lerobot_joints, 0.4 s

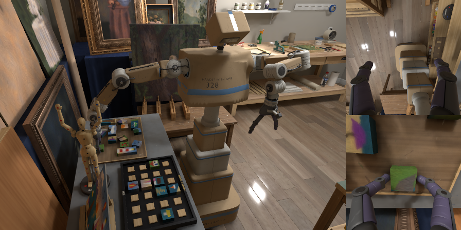R joints 28 89 -120 55 4 34 95, 22 -747 770, 0 0 -100, 100 -4 0, 57, tips 0 -37 146, 0 37 147. L joints 110 7 -101 88 -82 20 -100, 395 104 1023, 0 0 -100, 0 -100 0, 126, tips 0 75 146, 0 -74 147. Torso joints 535. Base. Camera 1184 -592 1648, -83 23 -50, 25 97 2
{"right_j1.pos": 27.7, "right_j2.pos": 89.0, "right_j3.pos": -119.8, "right_j4.pos": 55.2, "right_j5.pos": 3.7, "right_j6.pos": 33.5, "right_j7.pos": 95.0, "right_grip.pos": 45, "right_thumb_x.pos": 0.0, "right_thumb_y.pos": -36.6, "right_thumb_z.pos": 146.2, "right_index_x.pos": 0.0, "right_index_y.pos": 36.5, "right_index_z.pos": 146.9, "left_j1.pos": 110.3, "left_j2.pos": 7.5, "left_j3.pos": -101.0, "left_j4.pos": 88.0, "left_j5.pos": -82.3, "left_j6.pos": 19.6, "left_j7.pos": -100.0, "left_grip.pos": 100, "left_thumb_x.pos": 0.0, "left_thumb_y.pos": 74.6, "left_thumb_z.pos": 146.0, "left_index_x.pos": 0.0, "left_index_y.pos": -74.1, "left_index_z.pos": 146.5, "t1.pos": 534.6, "forward.pos": 0.0, "left.pos": 0.0, "turn_left.pos": 0.0}

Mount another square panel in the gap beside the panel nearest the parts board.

{"right_j1.pos": 27.4, "right_j2.pos": 88.8, "right_j3.pos": -119.9, "right_j4.pos": 55.0, "right_j5.pos": 4.3, "right_j6.pos": 33.5, "right_j7.pos": 95.5, "right_grip.pos": 39, "right_thumb_x.pos": 0.0, "right_thumb_y.pos": -31.6, "right_thumb_z.pos": 146.2, "right_index_x.pos": 0.0, "right_index_y.pos": 31.5, "right_index_z.pos": 146.9, "left_j1.pos": 110.3, "left_j2.pos": 7.4, "left_j3.pos": -101.0, "left_j4.pos": 87.9, "left_j5.pos": -82.3, "left_j6.pos": 19.6, "left_j7.pos": -100.0, "left_grip.pos": 100, "left_thumb_x.pos": 0.0, "left_thumb_y.pos": 74.6, "left_thumb_z.pos": 146.0, "left_index_x.pos": 0.0, "left_index_y.pos": -74.1, "left_index_z.pos": 146.5, "t1.pos": 534.6, "forward.pos": 0.0, "left.pos": 0.0, "turn_left.pos": 0.0}
